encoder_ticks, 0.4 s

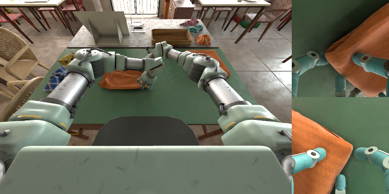R joints 76 7 -90 44 -103 55 -70, 716 7 832, 34 42 -84, 5 -90 -43, 52, tips 0 -34 146, 29 17 146, -29 17 147. L joints 82 4 -103 84 -150 105 142, 550 2 827, 31 21 -93, -5 98 21, 40, tips 0 30 145, 24 -14 144, -23 -14 145. Torso joints 352. Base. Head 0 58. Camera 96 -1 1372, 53 0 -85, 0 -100 0
2917,2133,1024,2550,878,2672,1250,52,0,-34,146,29,17,146,-29,17,147,2980,2094,881,3000,345,3238,3667,40,0,30,145,24,-14,144,-23,-14,145,352,0,0,2048,2048,2708

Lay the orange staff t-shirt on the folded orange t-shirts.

2914,2125,1025,2538,879,2669,1247,0,0,0,131,-11,-6,121,11,-6,121,2977,2098,880,3001,343,3235,3667,7,0,14,141,6,-3,139,-5,-3,139,352,0,0,2048,2046,2706
